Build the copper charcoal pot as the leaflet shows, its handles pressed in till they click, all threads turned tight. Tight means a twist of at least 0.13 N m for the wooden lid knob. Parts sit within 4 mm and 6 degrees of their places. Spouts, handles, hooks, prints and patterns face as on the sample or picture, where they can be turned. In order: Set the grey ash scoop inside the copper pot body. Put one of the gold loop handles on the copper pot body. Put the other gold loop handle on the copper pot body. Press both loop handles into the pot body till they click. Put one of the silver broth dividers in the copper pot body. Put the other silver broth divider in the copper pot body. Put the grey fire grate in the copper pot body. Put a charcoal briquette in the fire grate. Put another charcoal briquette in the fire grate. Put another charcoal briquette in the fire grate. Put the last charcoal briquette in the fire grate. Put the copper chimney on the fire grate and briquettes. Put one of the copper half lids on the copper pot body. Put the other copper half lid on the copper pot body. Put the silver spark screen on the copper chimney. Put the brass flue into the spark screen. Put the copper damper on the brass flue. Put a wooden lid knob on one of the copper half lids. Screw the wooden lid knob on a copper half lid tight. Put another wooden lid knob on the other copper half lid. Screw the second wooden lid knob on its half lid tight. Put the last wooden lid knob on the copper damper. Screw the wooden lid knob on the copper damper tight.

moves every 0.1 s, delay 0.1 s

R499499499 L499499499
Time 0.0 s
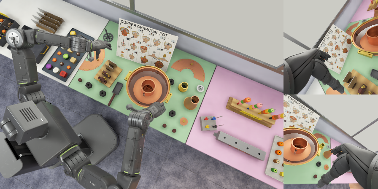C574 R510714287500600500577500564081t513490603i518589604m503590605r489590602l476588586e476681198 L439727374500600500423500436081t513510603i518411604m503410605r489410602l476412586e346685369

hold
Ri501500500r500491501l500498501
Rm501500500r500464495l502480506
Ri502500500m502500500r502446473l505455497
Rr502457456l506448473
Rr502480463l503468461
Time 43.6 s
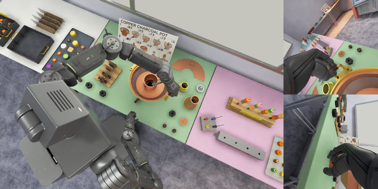C574 R485796289557574536450497587029t513519605i520560606m505560606r492534555l482533550e507728198 L540753320500600501426499567010t512473604i520451606m506451605r492465547l481465543e458683356

hold
L497499501
hold
hold
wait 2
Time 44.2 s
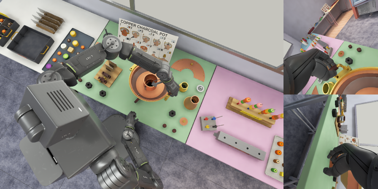C574 R485796289557574536450497587029t513519605i520560606m505560606r492534555l482533550e507728198 L540753321500600501426499567010t512473604i520451606m506451605r492465547l481465543e458683357

L499499499501499501500
L499500499501498502500e504494497
L500500499502496503500
L500500499502496503500
L500502499
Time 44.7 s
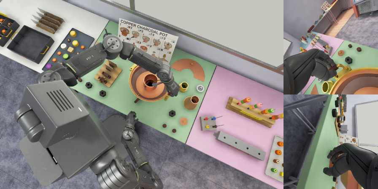C574 R485796289557574536450497587029t513519605i520560606m505560606r492534555l482533550e507728198 L540754321497600502424497565010t512473604i520451606m506451605r492465547l481465543e459681356

L499504499
L498507500
L498508500
L498508500
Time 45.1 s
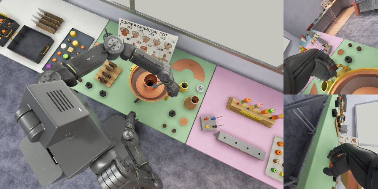C574 R485796289557574536450497587029t513519605i520560606m505560606r492534555l482533550e507728198 L540755321496600503423495564010t512473604i520451606m506451605r492465547l481465543e460681355

L499508499
hold
hold
Lt504478491m499509496r500499500
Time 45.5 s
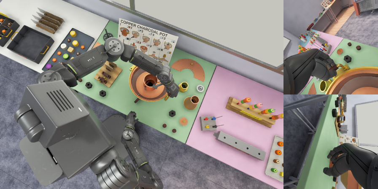C574 R485796289557574536450497587029t513519605i520560606m505560606r492534555l482533550e507728198 L540758321496600503423495564010t512473604i520451606m506451605r492465547l481465543e460683354

hold
hold
Lt501489497i499506498m499505498
L498499500500501500500t499500500i500501500m500501500r500501500
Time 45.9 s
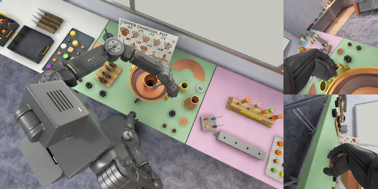C574 R485796289557574536450497587029t513519605i520560606m505560606r492534555l482533550e507728198 L540758321496600503423495564010t513473604i520451606m506450605r492464547l481465543e460683354

Lt500501500i500499500m500499500
L499497500500500500500t500501500i500498500m501498500
L499489500t500501500i500498500m500498500
L499479500t500502500i500497500m500497500
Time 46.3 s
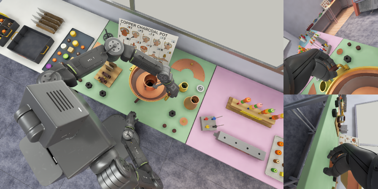C574 R485796289557574536450497587029t513519605i520560606m505560606r492534555l482533550e507728198 L540758321496600503423495564014t512476604i521449606m506449605r492465547l481465543e460683354

L494469501t500505500i500492500m500494500r500500502l501502502
L486465503500501500500t500503500r500501503l500501502
L468474509499504500500i499495499m500496500r500499504l500502505e476477527
L450487516499506500500r500501505l500500503
